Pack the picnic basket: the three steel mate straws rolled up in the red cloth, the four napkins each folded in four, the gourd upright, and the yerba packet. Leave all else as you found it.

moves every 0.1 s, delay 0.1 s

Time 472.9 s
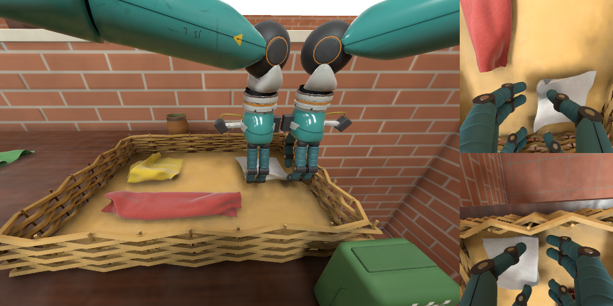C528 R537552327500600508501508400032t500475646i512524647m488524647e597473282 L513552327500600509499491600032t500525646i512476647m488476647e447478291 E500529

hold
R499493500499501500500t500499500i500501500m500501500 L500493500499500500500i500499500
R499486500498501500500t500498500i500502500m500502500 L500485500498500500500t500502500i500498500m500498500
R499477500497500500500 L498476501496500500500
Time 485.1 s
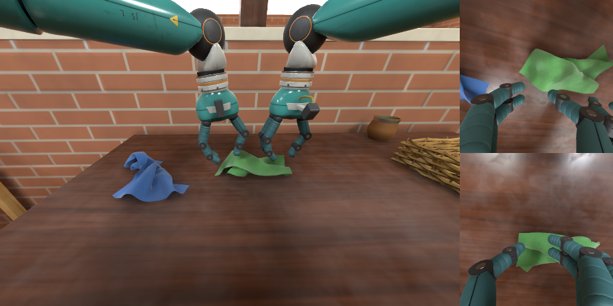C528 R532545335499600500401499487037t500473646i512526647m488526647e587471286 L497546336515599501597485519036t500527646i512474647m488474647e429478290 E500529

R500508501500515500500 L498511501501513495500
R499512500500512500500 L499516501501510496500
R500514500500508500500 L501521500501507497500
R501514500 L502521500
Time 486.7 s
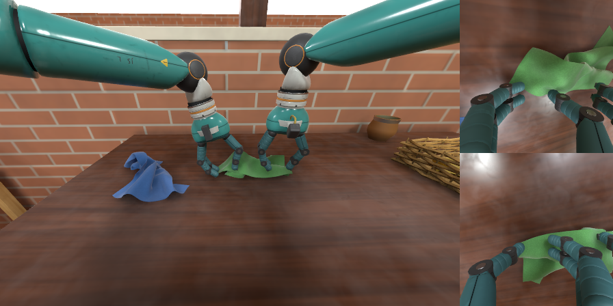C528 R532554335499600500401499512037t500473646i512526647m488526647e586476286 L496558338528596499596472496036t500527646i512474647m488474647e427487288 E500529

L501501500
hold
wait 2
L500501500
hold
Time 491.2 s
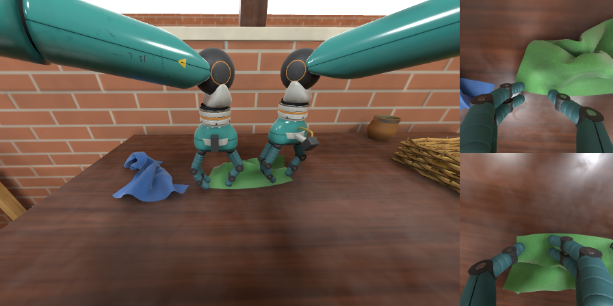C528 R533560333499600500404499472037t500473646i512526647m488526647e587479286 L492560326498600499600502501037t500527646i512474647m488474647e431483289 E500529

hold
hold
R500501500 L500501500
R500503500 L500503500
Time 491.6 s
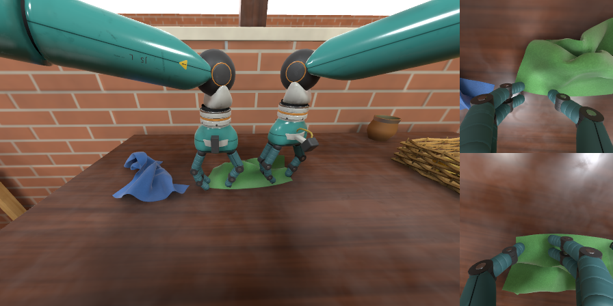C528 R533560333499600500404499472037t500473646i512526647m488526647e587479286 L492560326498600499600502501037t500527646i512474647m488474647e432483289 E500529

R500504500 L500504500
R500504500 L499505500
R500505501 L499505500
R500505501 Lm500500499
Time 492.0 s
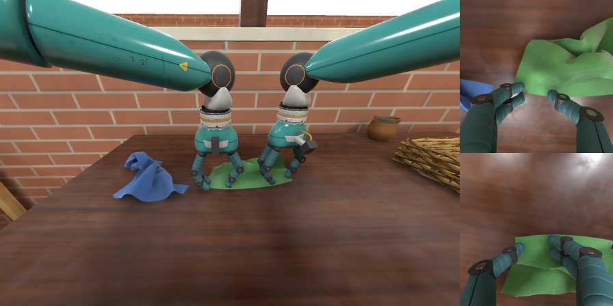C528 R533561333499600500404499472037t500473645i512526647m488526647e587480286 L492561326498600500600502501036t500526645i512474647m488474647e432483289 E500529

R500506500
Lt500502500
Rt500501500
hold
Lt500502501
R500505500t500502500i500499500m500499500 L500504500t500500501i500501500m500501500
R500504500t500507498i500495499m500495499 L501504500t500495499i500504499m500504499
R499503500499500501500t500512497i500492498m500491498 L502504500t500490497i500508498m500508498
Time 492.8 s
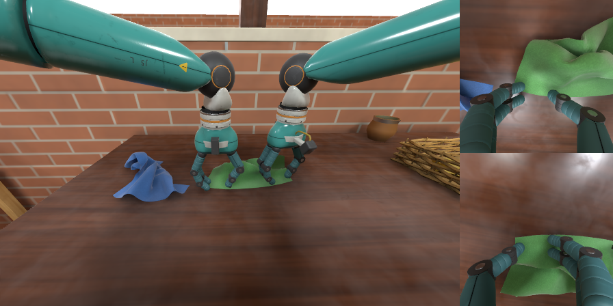C528 R533561333499600500404499472036t500472645i512525646m488526646e586480286 L492561327498600500600502501036t500526645i512474646m488474646e432483290 E500529

R499503500t500512497i500491498m500491498 L501503500500500502500t500489497i500510498m500509498
R499502500500500501500t500509498i500492499m500492499 L501502500t500491498m500507499
R499502500500500501500t500506499i500492499m500493499 L501502500t500492498i500506499m500506499
R500502500t500505499i500493499m500494499 L501503500500500502500t500493499i500505499m500505499
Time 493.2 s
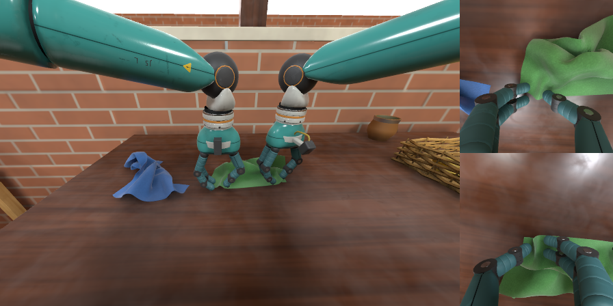C528 R531561333498600499404498471016t500485642i512519645m488517645e586480286 L493561326497600500600503501018t500517642i512483644m488482644e433483290 E500529

R499503499500500501500t500504499i500493499m500495499 L502503500i500505499m500505499
R499504499t500504499i500494499m500496499 L502503500t500495500i500505500m500504500
R499504499499500501500t500503500i500494500m500496500 L501504500499500501500t500496499i500504500m500504500
Rt500503500i500495500m500497500 L501504500t500496499i500504500m500504500
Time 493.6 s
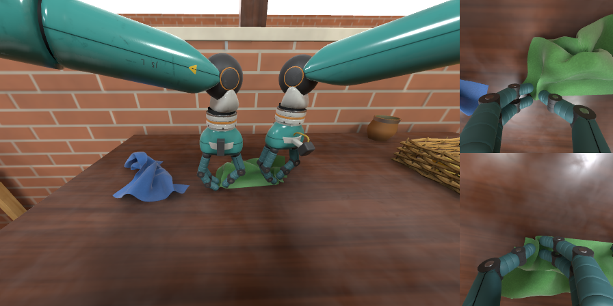C528 R530562333496600499404496471004t500490641i512512644m488511643e586481286 L494562326496600500600504501006t500511642i512488643m488488643e435483290 E500529

R500504500t500503500i500495500m500497500 L501505500500500501500t500495499i500504500
R500505500500500500500t500504499i500495499m500497499 L501505500500500501500m500503499
R499505499500500501500t500504499i500495499m500496499 L502505500500500502500i500503500m500504499
R499505499t500504499 L502505500t500496499i500503500
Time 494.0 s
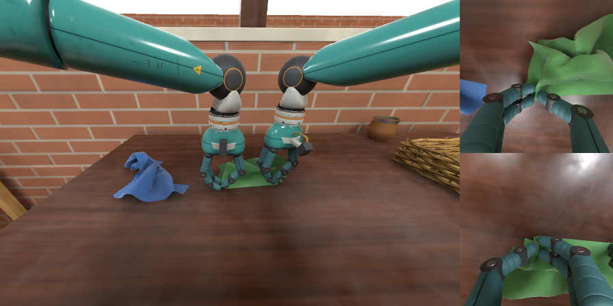C528 R530562333495600499404495471000t500492641i512510644m488508644e586481286 L495562327495600500600505501001t500509641i512492643m488490644e436484290 E500529

R499505499 L502505500t500496499
R499504499t500504499i500496499 L502504500m500505499
Li500503500
Ri500496499m500496499 Lt500496499
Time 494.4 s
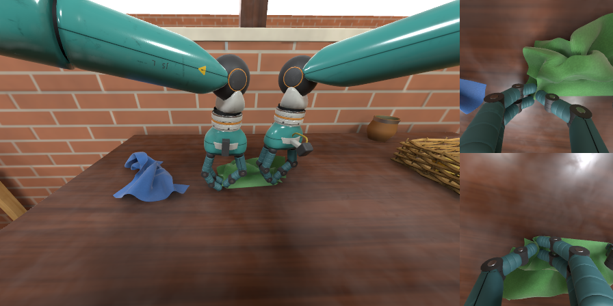C528 R529562332494600499404494472000t500493641i512508644m488507644e586481286 L496562327493600500600507501000t500507641i512493643m488490644e438483290 E500529

Lm500506499
R500503500 Li500503499
Ri500495499 L501504500499500500500i500504499
Rt500505499 Lt500495498m500507498
R500504500 L501504500500500500500
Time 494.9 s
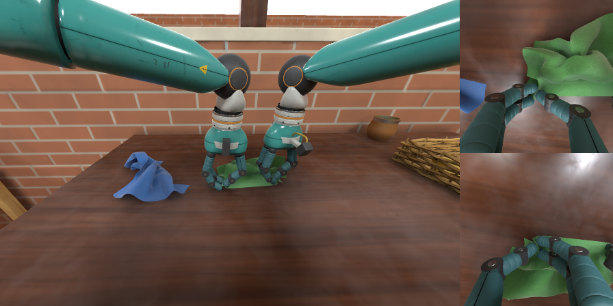C528 R529562332495600499404494471000t500493642i512508644m488507644e586481286 L496562327493600499600507501000t500507642i512493644m488490645e438483290 E500529

Rm500496499
R500501500t500505498m500495498 L500501500
R500496500 L500496500i500504499
R500487501t500505498i500494498 L500487501
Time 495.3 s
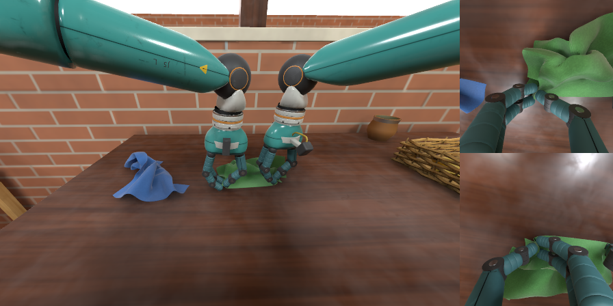C528 R529561332495600498404494471000t500494642i512507644m488507644e586481286 L496561326493600499600507501000t500507642i512493644m488491644e438483290 E500529

R500477502500501500500t500505498 L500478502t500495498
R500474501500502500500 L500475502500500499500i500505498
R500475500500503499500m500495498 L501475502500500498500m500505498
R501476500499504498500 L501475503500499498500
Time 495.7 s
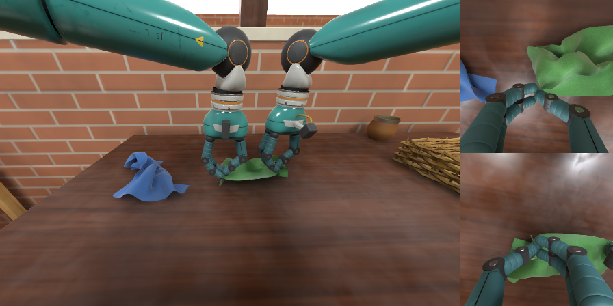C528 R529551333495600499404495473000t500494642i512506644m488507644e588476286 L496552327494600500600506501000t500506642i512493644m488492644e437478291 E500529

R502475501499504498500 L501475503500499498500
R503475500500504498500 L502475503500500497500
R503475500500504498500e503483500 L503475503500500497500
R503475500500504499500e502483500 L502475503
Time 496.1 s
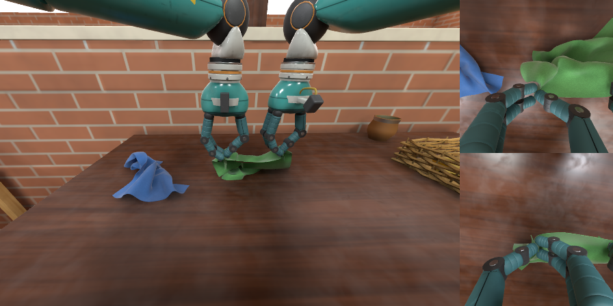C528 R530540333498600499402498480000t500494642i512506644m488507644e589470286 L497540329498600501600502502000t500506642i512493644m488492644e434473291 E500529

R503475500500503499500 L502475503500499499500
R503474500500503499500 L502474503500499498500
R502476499499504499500 L502476502
R501475500500503500500 L502475502
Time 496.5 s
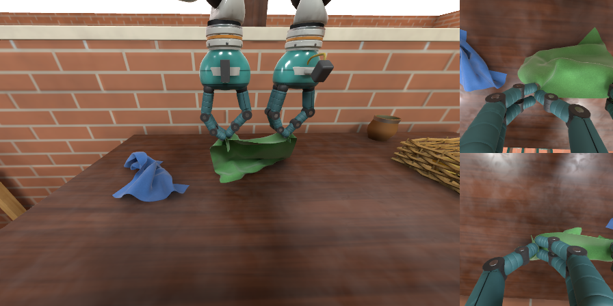C528 R532528333499600500401499485000t500494642i512506644m488507644e590463286 L498528330500600501600500503000t500506642i512493644m488492644e434467291 E500529

R502475500500503500500 L502474502
R503474499499503500500 L502474502
R502475500499503500500 L502475502
R502475500500503500500 L502475502
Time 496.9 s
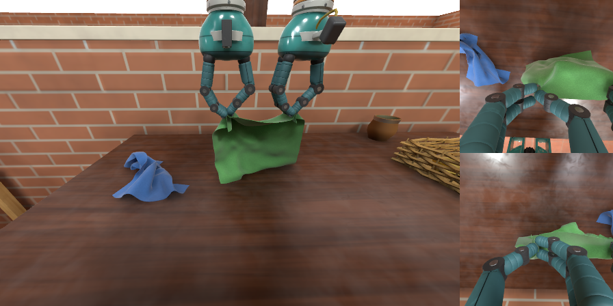C528 R533517333499600499401499490000t500494642i512506644m488507644e590458285 L499517331500600500600500503000t500506642i512493644m488492644e435461291 E500529

R502474500500503500500e500484497 L502475502
R502474500500503500500 L502475501
R502475500500503500500 L502474501
R501478500500503500500 L502478501
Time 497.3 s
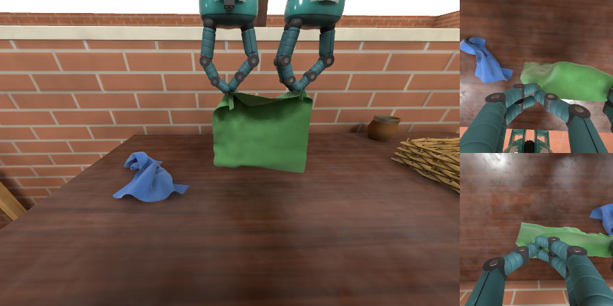C528 R533505333499600500400499494000t500494642i512506644m488507644e590452284 L500505332500600500600499503000t500506642i512493644m488492644e437455291 E500529

R501483500 L502483501
R500490500500501500500 L501490501
R500496500
hold
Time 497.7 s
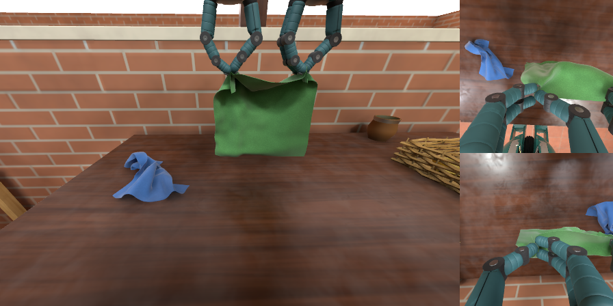C528 R534499333499600500400499497000t500494642i512506644m488507644e590448283 L500499332501600500600499503000t500506642i512493644m488492644e439451290 E500529

hold
hold
hold
L500500500
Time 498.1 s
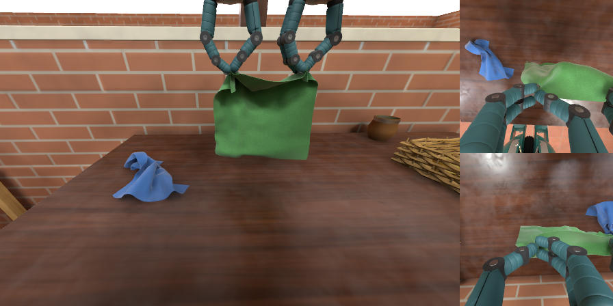C528 R534498333499600500400499497000t500494642i512506644m488507644e590448283 L500499332500600500600500503000t500506642i512493644m488492644e439451290 E500529

hold
hold
hold
hold
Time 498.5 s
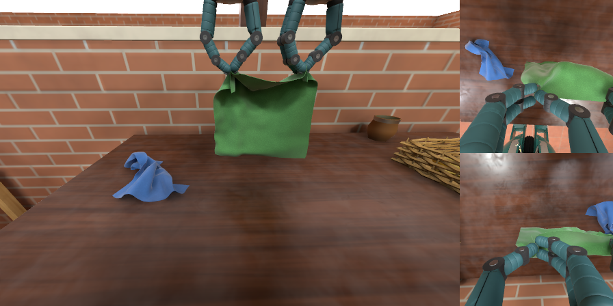C528 R534498333499600500400499497000t500494642i512506644m488507644e590448283 L500499332500600500600500503000t500506642i512493644m488492644e439451290 E500529

hold
hold
hold
hold
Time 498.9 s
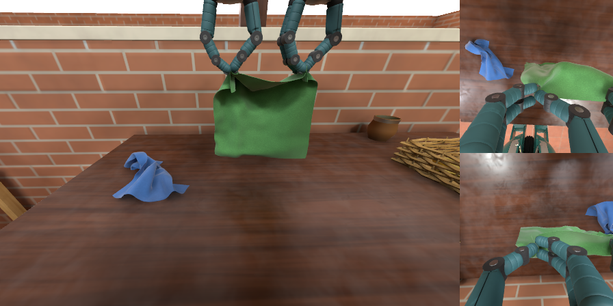C528 R534499333499600500400499497000t500494642i512506644m488507644e590448283 L500499332500600500600500503000t500506642i512493644m488492644e439451290 E500529

hold
hold
hold
hold
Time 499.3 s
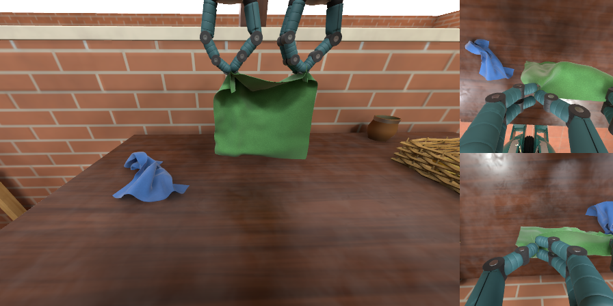C528 R534499333499600500400499497000t500494642i512506644m488507644e590448283 L500499332500600500600500503000t500506642i512493644m488492644e439451290 E500529

hold
hold
hold
hold
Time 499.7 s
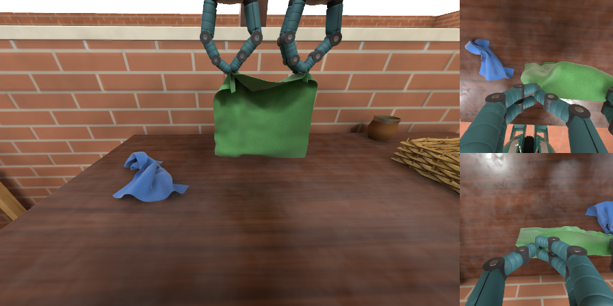C528 R534499333499600500400499497000t500494642i512506644m488507644e590448283 L500499332500600500600500503000t500506642i512493644m488492644e439451290 E500529

hold
hold
hold
hold
R501503503500501500500 L500503504
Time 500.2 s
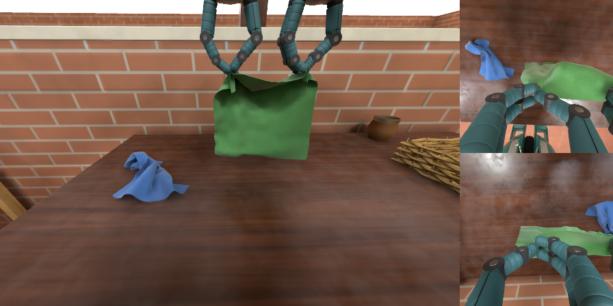C528 R534499333499600500400499497000t500494642i512506644m488507644e590448283 L500499332500600500600500503000t500506642i512493644m488492644e439451290 E500529

R501508507 L500508508500501500500
R502514511 L501513511
R502517513500501499500 L502517514500501501500
R501520512 L502519513500502501500
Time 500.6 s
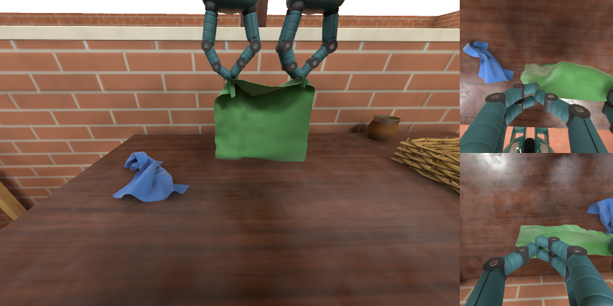C528 R534502336499600500400499498000t500494642i512506644m488507644e589450284 L500502335500600500600500502000t500506642i512493644m488492644e441452290 E500529

R501521510501501500500 L502521509
R501522505501501500500 L500522505
R500523501e501508501 L500523502
R500523497500501500500 L500523498
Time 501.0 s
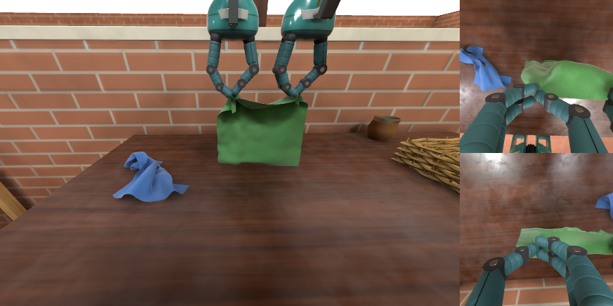C528 R535511340500600500400500499000t500494642i512506644m488507644e587455286 L501511339499600500600501501000t500506642i512493644m488492644e444457291 E500529

R500522494 L500522494
R500520489 L499519489
R500518485 L498518485500501500500
R500516484 L498517483
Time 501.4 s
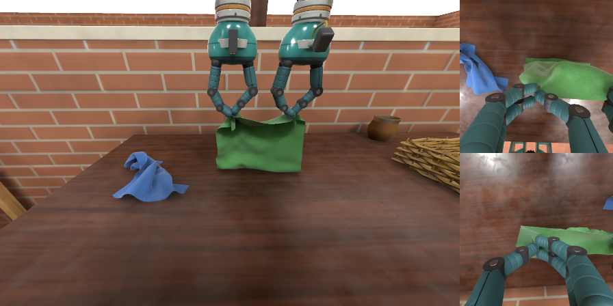C528 R535521337500600500400500500000t500494642i512506644m488507644e589459285 L501521337499600500600501501000t500506642i512493644m488492644e442462291 E500529

R500516483 L498516483
R500516482 L499516483
R500516483 L499516483
R500516483 L499515482
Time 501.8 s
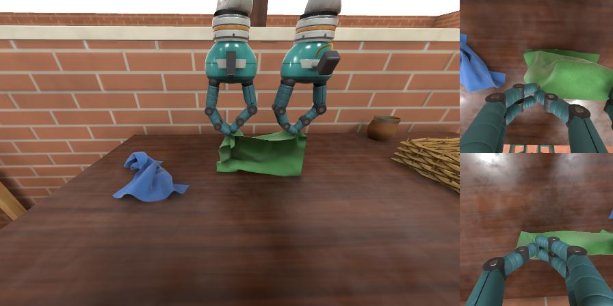C528 R535528329500600500400500500000t500494642i512506644m488507644e594462284 L500528329499600500600501500000t500506642i512493644m488492644e436466291 E500529

R500516482 L499516482
R500516482e506503497 L498516482
R500515483 L499515483
R499515483 L499516482
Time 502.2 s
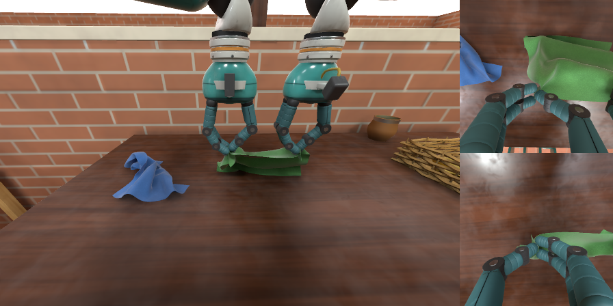C528 R535535321500600500400500500000t500494642i512506644m488507644e597464282 L499535321499600500600501500000t500506642i512493644m488492644e432469291 E500529

R499516482499500500500 L499516482
R500516483 L499516483
R500516483 L499515483
R500515481 L498515482
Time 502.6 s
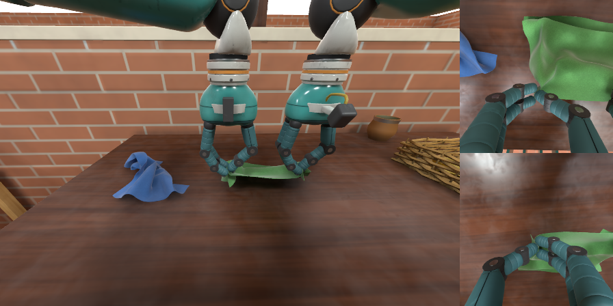C528 R534542314500600500400500500000t500494642i512506644m488507644e600467281 L499542313499600500600501500000t500506642i512493644m488492644e429473290 E500529

R500514481 L498515481
R500515481 L499514481
R500514481 L499514481
R500514481 L499514481
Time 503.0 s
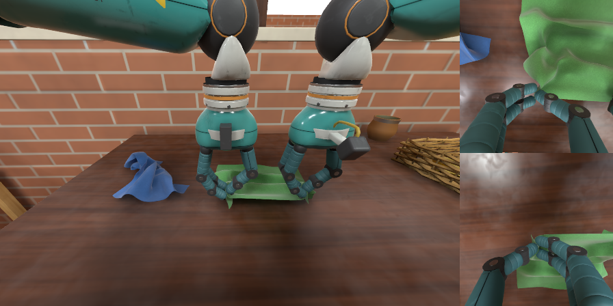C528 R534549305500600500400500500000t500494642i512506644m488506644e602471279 L499549305499600500600501500000t500506642i512493644m488492644e427477290 E500529

R499514481 L499514481
R500514481 L499514481
R500513482 L498513481
R500510485e501503500 L499510484
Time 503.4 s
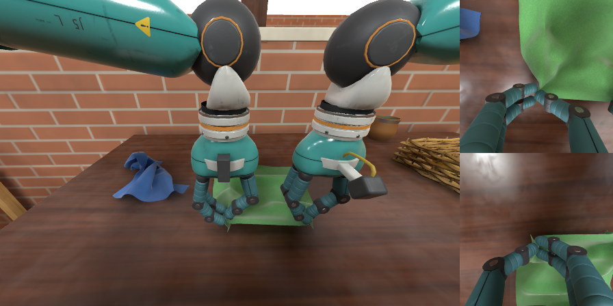C528 R534555297500600500400500500000t500494642i512506644m488506644e603475278 L498555297499600500600501500000t500506642i512493644m488492644e426481289 E500529

R500507489 L499507489
R500503495 L499503495
L500500499
L500500500
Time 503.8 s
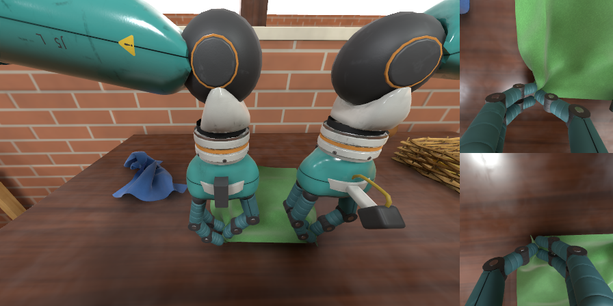C528 R534557292500600500400500500000t500494642i512506644m488506644e604475278 L498558292499600500600501500000t500506642i512493644m488492644e425483289 E500529

hold
hold
R501500500 L499500500
Lt500495498
R502500500t500502500i500498500m500498500 L498500500t500498500i500502500m500503500
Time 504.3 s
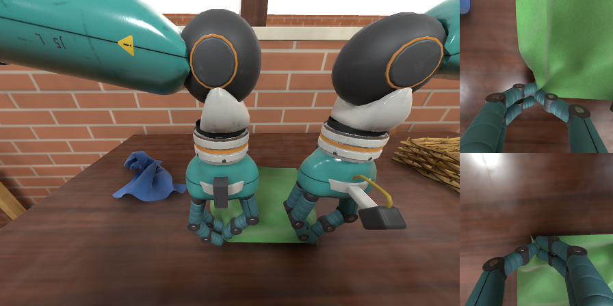C528 R534558292500600500400500500000t500494642i512506644m488506644e604475278 L497558292499600500600501500000t500506642i512493644m488492644e425483289 E500529

R503500500t500495502i500505501m500505501 L497500500t500506502i500495501m500496501
R504500500t500489503i500509502m500510502 L496500500t500511503i500490502m500492502
R504500499m500508502 L496500500t500510503
R503500499t500490501i500509501m500509501 L497500500t500509502i500491501m500491501
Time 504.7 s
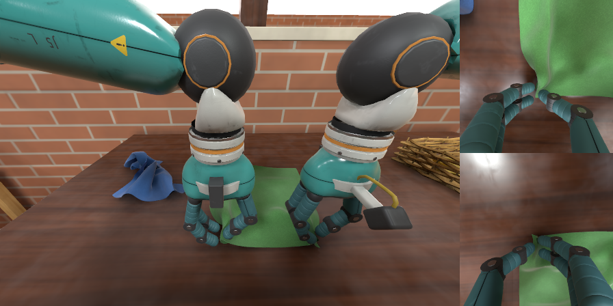C528 R536558292500600500400500500009t500487644i512512646m488513646e605475277 L496558292499600500600501500010t500514644i512487646m488487646e424483288 E500529

R502500500t500495501i500505501m500505501 L498500500i500495500m500495500
R503500500t500494500i500507500m500507500 L497500501t500506500i500494500m500494500
R503500500i500504500m500504500 L497500501t500503500i500496500
R503500500t500494500i500506500m500506500 L497500500t500505500i500494500m500494500
